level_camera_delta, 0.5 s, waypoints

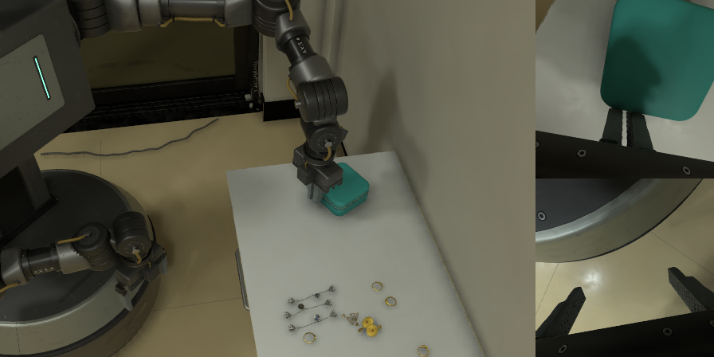R -275 1238 760, 0 100 0, 58 0 82, 110. L 117 1040 877, 1 100 0, 62 0 -79, 7. Camera 1489, 1 75 67, 100 -1 0

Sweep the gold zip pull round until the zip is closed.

R500501500500500500500 L526508467500500500493
